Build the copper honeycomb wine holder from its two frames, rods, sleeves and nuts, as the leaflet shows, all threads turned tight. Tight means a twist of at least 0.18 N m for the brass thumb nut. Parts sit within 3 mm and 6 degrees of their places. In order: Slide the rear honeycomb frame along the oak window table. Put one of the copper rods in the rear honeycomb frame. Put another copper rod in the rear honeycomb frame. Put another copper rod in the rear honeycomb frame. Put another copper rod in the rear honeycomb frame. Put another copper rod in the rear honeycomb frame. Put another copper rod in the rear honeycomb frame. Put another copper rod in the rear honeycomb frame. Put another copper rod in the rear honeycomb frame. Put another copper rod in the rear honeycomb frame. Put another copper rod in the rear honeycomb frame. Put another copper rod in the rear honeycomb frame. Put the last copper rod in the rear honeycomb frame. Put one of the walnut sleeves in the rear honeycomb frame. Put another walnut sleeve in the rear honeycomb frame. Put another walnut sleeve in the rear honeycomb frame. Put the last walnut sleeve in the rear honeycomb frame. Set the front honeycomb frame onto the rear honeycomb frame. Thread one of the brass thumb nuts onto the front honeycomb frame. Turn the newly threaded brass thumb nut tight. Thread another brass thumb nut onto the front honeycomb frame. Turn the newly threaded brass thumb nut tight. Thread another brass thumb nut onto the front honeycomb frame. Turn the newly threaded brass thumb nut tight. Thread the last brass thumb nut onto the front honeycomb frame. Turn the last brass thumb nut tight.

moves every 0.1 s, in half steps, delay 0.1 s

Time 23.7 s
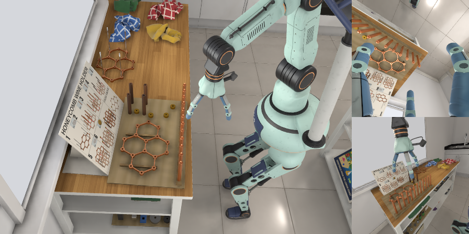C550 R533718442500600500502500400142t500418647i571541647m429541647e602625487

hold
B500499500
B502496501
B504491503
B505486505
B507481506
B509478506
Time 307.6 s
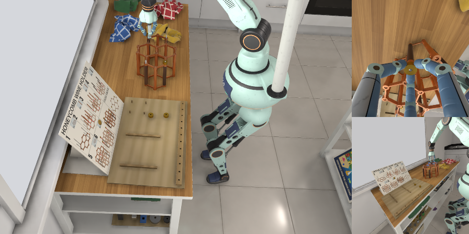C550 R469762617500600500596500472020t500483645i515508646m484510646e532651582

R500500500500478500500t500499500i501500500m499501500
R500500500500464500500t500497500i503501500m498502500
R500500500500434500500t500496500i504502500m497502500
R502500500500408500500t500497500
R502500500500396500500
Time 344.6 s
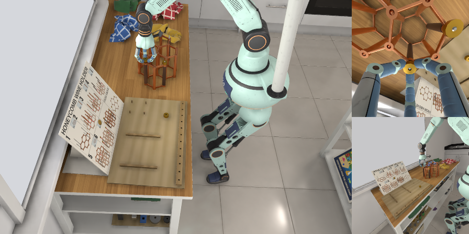C550 R469761562500600501494501400020t500482646i516508645m484508646e536643558

R502502500500610500500
R502502500498608500500
R502502498498610500500
R502502498500610500500
R502502498500610498500
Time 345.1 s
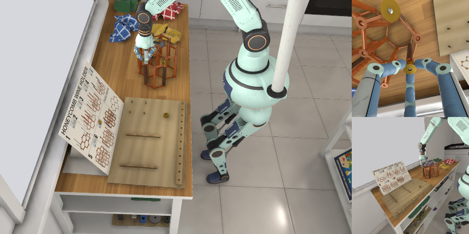C550 R469761562500600500412500453020t500482646i515509645m484509646e536643558

R502502498500608500500
R502502498500608500500
R502502498498610500500
R502502498498610500500m509491495
R502502498500610500500
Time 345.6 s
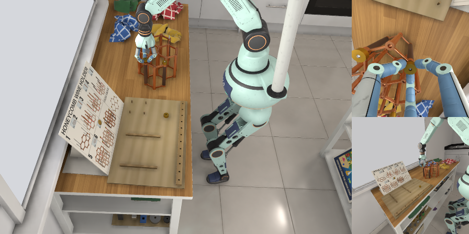C550 R469761562500600500414500551020t500483646i516509646m484509646e536643558

R502502498500610500500
R502502498500610500500
R502502498500608500500
R502502498500608500500
R502502498500608500500i491493495
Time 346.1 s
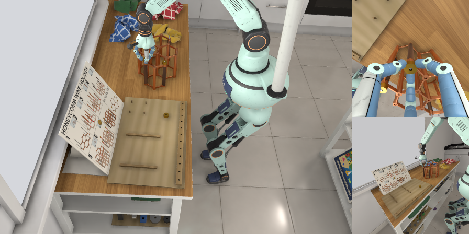C550 R469762562500600500498500600020t500483646i517509646m485510646e536643558

R500502498500610500500
R500502498500610500500
R500502498500610500500
R500502498500608500500
R500502498500610500500
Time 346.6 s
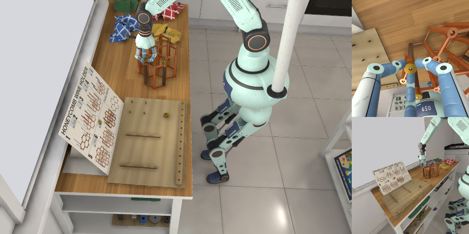C550 R469762562500600500585500553020t500482646i517508646m485509646e536643558

R500502498500584500500i490495495m506490495
R500502498500542500500
hold
hold
R500500500
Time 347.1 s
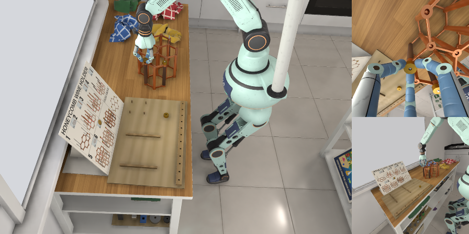C550 R469762562500600500598500518020t500482646i516509645m485508646e536643558

hold
hold
hold
R500500500
hold
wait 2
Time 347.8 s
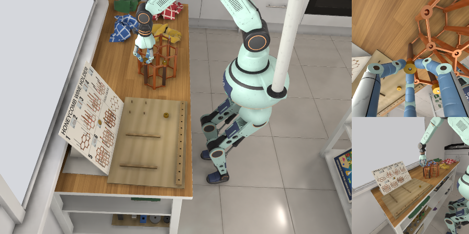C550 R469762562500600500598500518020t500482646i516509645m484508646e536643558

Rt500509496i492494496m507492496
R500502498500496500500t500504498i496497498m503496498
R500502498500490500500t500499500i501500500m499500500
R500502498500480500500t500498500i502501500m498501500
R500502498500464500500t500496500i503502500m497502500
R500502498500436500500m497502500
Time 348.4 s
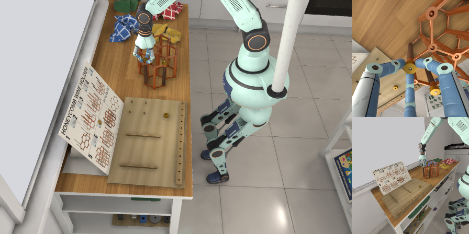C550 R469762562500600500594500534025t500479646i518511646m483509646e536643558

R500500500500408500500
R500500500500396500500
R500500500500394500500t500499500m499501500
R500500500500394500500i501500501m499501501
R500500500500392500500i501500501
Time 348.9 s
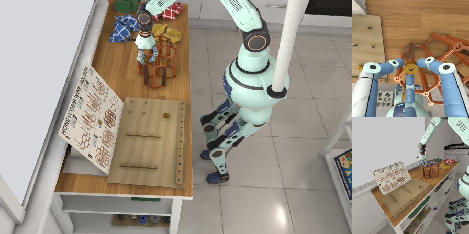C550 R469762562500600500528500596030t500477646i520511646m480511646e536643558

R500500500500394500500
R500500502500392500500m499501500
R500500502500394500500i501501500
R500500500500394500500t500499501
R500500500500394500500
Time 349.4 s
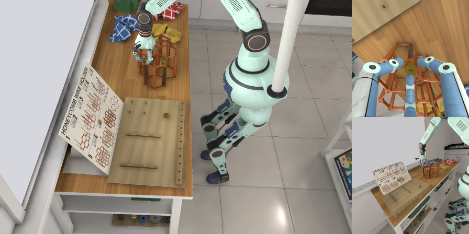C550 R469762562500600500435500576033t500476646i521512646m479512647e536643558

R500500500500392500500
R500500500500394500500
R500500500500394498500
R500500500500394498500
R500500500500392500500
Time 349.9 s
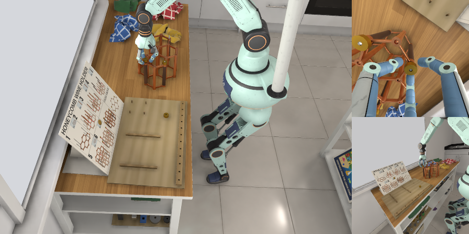C550 R469762562501600500401501485034t500475647i521512646m479512647e535643558

R500500500500392500500
R500500500500392500500
R500500500500394500500
R500500500500394500500
R500500500500394500500
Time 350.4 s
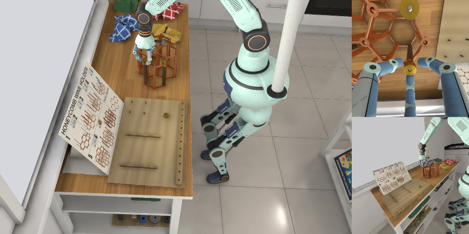C550 R469762562500600500460500408034t500475647i521512646m479512647e536643558

R500500500500392500500
R500500500500392500500
R500500500500394500500
R500500498500394500500
R500500500500392500500
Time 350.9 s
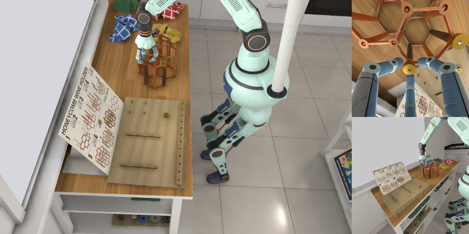C550 R469762562500600500556500417034t500475647i521512646m479512647e535643558

R500500500500394500500
R500500500500402500500
R500500500500438500500
R500500500500478500500
hold
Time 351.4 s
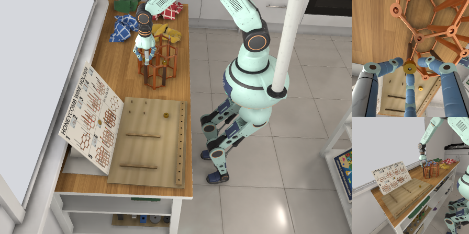C550 R469762562501600500596500472034t500475647i521512646m479512647e535643558

hold
R498498504500504500500t500506500i496498500m504498500
R497498506500508500500
R498500504500512500500t500506499i496498500m504498500
R498500500500516500500t500502499m502499500
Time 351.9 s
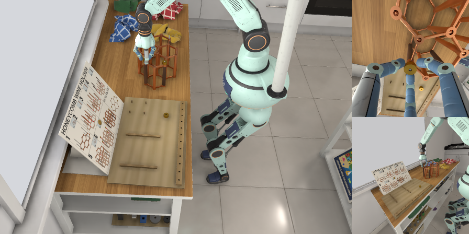C550 R468762563500600500594500466025t500481647i518511647m482511647e535644558

R500500500500528500500t500504498i496497498m505497498
R500500500500542500500t500506498i494496497m507495497
R500500500500568500500t500504499i496497498m505496498
R500500500500592500500t500504499i495498498m506495497
R500500500500604500500t500505498i493498497m507494496
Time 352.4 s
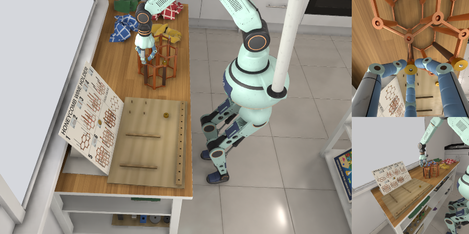C550 R468762563500600500564500423021t500483646i517509646m484511647e535644558

R500500500502604500500t500506497i491497496m508494495
R500500500502606500500t500507497i490497496m509493495
R498500500500606500500t500508496i489496495m510492494
R498498500500606500500i488496495
R498498500500606500500
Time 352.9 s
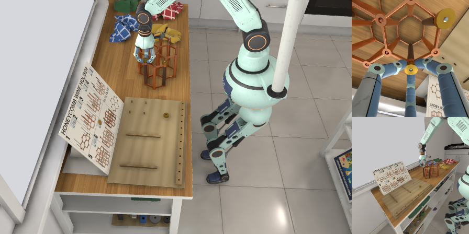C550 R469762563501600501471501404020t500484646i517509646m484510646e535644558

R498500500500604502500
R498500502500604502500
R498498502500606500500
R496498501500604500500
R498498502500604500500
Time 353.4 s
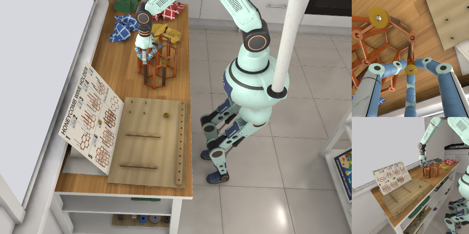C550 R468762563501600500404501472020t500484646i516509646m484510646e535644558

R500498502500604500500
R500500502500606500500
R500500502500608502500
R500498504500606500500i488498495m509492495
R500498504500606500500
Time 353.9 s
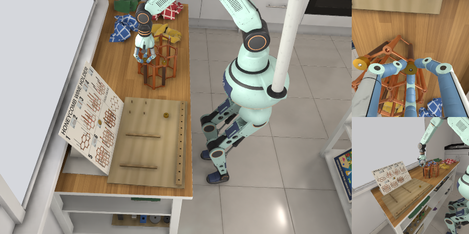C550 R468762562500600500424500565020t500484646i517509646m484510646e535644558

R501500504502604500500
R501500504502604500500
R501498504500606500500
R502498502500606500500
R504500502500606500500
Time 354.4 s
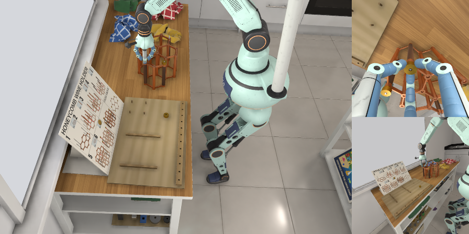C550 R468762562500600500513500599020t500483646i516509646m484509646e535644558

R504500502500606500500
R504498502500606500500
R504498502500606500500
R504500502500606498500
R502500500500598498500
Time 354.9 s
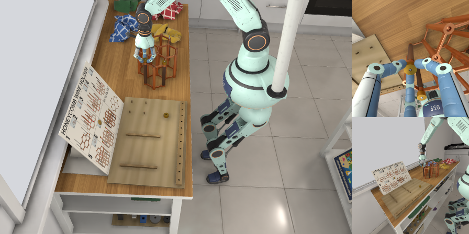C550 R468762563500600500591500542020t500483646i515509645m483509646e535644558

R502498500502560500500
hold
R502500500500502500500
hold
R502498500t500507497i493498497m508496496
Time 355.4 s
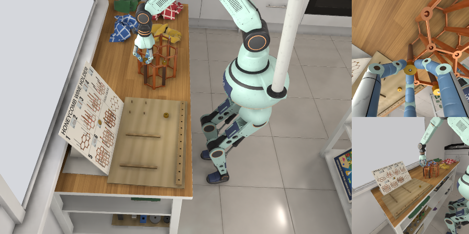C550 R468762563500600500599500517020t500483646i515509645m483509646e535644558

R502498500500496500500t500502499i498499499m503498499
R502498500500490500500t500499500i501501500m499501500
R502500500500478498500t500497500i503502500m497502500
R502500500500464498500t500496500i504502500m497502500
R500500498500434500500i503501500
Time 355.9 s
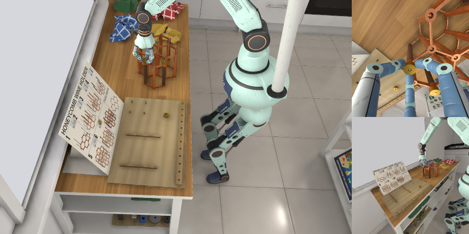C550 R468762563500600501595499532026t500479646i517510645m480510646e535644558

R500500498500408500500i501501500
R500500500500396500500t500499500i500501500
R500500502500394500500t500498500i501501501m500501500
R500500500498394500500i502501501
R500500500498392500500
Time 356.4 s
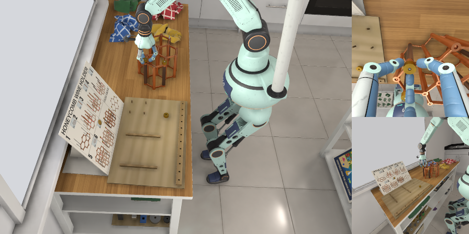C550 R468762563500600500529500596031t500476646i519512646m479511646e535644558

R500500500500392500500
R500500500500392500500i501500500
R500500500500394500500
R500500500500392500500
R500500500500392500500
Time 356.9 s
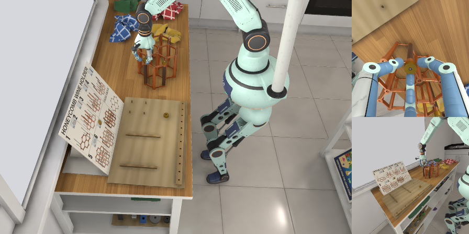C550 R468762563500600500434500575032t500476646i521512646m479512646e535644558

R500500500500394500500
R500500500500394500500
R500500500500394500500
R500500500500394500500
R500500500500394500500
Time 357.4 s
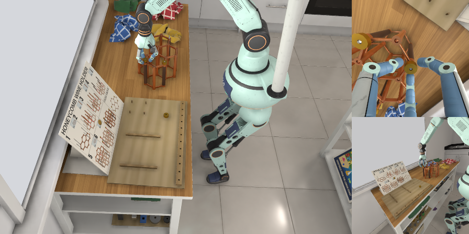C550 R468762563500600500401500485032t500476646i521512646m479512646e535644558

R500500500500392498500
R500500500500392498500
R500500500500394500500
R500500500500394500500
R500500500500392500500
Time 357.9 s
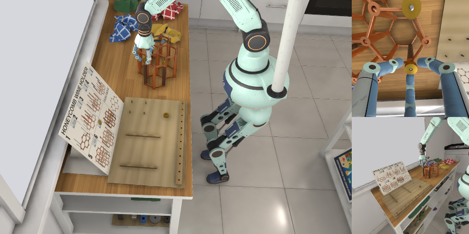C550 R468762563501600500461500408032t500476646i521512646m479512646e535644558

R500500500500394500500
R500500500500394500500
R500500500500394500500
R500500500500392500500
R500500500500394500500
